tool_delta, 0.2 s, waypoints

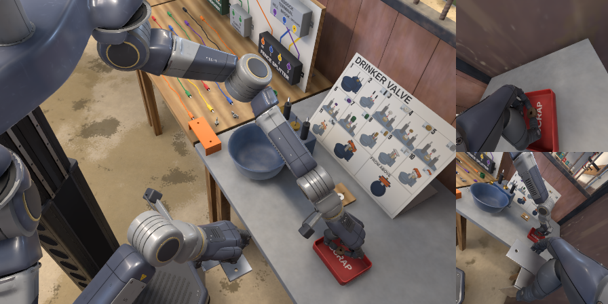R -24 745 335, 0 100 0, 88 0 48, 83, tips 15 -2 125, 24 96 126, 6 96 126, -10 43 56, -22 42 51. L 287 932 422, 0 100 0, -85 0 52, 9, tips 18 -31 106, 18 -64 108, 7 -45 62, -10 -43 56, -22 -42 51. Base. Camera 978, 0 78 63, 100 1 0

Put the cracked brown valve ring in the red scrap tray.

R500500500500500500485t502539498i500479501m500481499r500500500l501499500 L498498516500500499491t501493497i501507497m500501501r500500500l500500500 B500500500
